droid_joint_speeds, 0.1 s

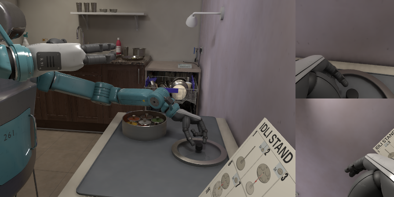R joints 60 52 0 139 -107 61 -57, 445 -158 408, 19 98 9, 98 -18 -10, 96, tips 15 -12 123, 21 106 124, 4 106 125. L joints 77 26 -58 66 -132 46 -107, 758 134 44, 25 -62 -74, -93 -37 0, 18, tips 15 -24 124, 15 -71 125, 7 -44 74. Torso joints 212. Camera 606 -710 456, -4 96 -29, 100 5 2

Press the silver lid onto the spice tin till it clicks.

[-0.01, 0.00, 0.01, 0.00, 0.00, 0.00, -0.01, 0.00, 0.000, 0.000, 0.000, 0.000, 0.000, 0.000, 0.000, 0.000, 0.000, -0.02, -0.03, -0.01, -0.04, -0.02, -0.05, 0.00, 0.87, 0.001, -0.024, 0.000, 0.000, 0.017, 0.000, 0.000, 0.000, 0.000, 0.000]
